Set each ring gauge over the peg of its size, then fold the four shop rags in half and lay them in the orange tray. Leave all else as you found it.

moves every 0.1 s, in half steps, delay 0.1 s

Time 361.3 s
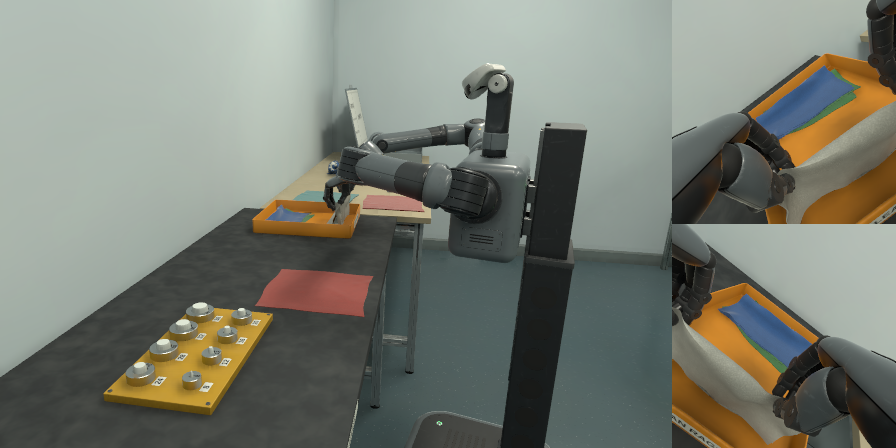C516 R511595712496600493400496508000t517544621i525558624m506559624r487555621e625537698 L501599671498600508597504478000t517456621i524443624m506444624r487448621e514546571

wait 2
R498502501 L496504501
R496506501 L492510502
R492510502502500499500 L488516501
R490512501 L486520502
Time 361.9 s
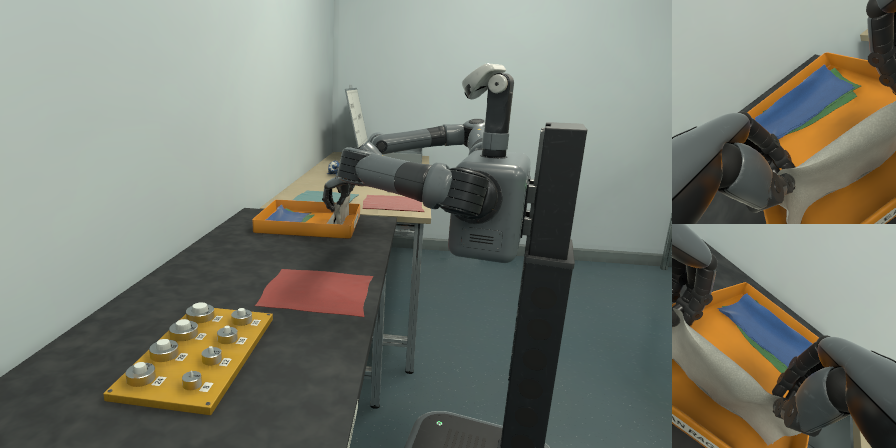C516 R510596713496600493400496508000t517544621i525558624m506559624r487555621e624537698 L500600672498600508597504478000t517456621i524443624m506444624r487448621e514547571

R490512501 L484522502
R490512503 L484520502
R486514502 L486516502
R484516502 L488514501e500500500
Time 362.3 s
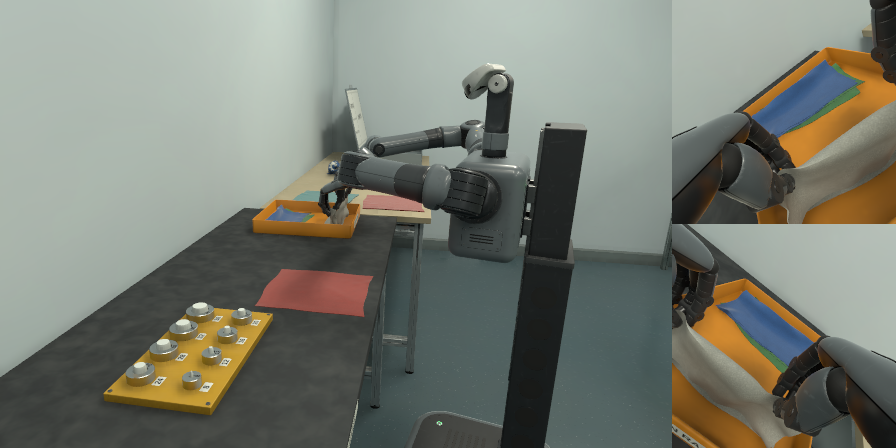C516 R508599713496600493400496508000t517544621i525558624m506559624r487555621e622538699 L497605672498600508597504478000t517456621i524443624m506444624r487448621e514550571

R482518503 L490512501
R482518503 L490510501
R482520503 L490512503
R480518503 L490510503
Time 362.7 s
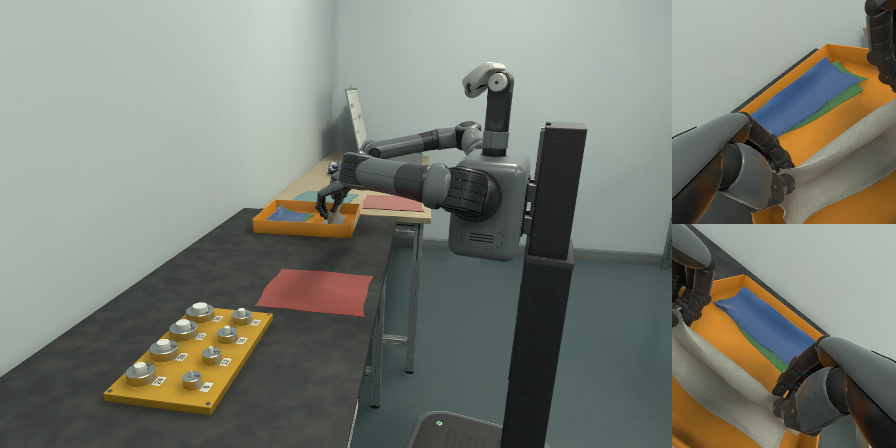C516 R504603714496600493400496508000t517544621i525558624m506559624r487555621e618540700 L495607673498600508597504478000t517456621i524443624m506444624r487448621e514550572

R480518503 L490510501
R482516503 L490508501
R482516501 L492508500
R484514502 L492508500
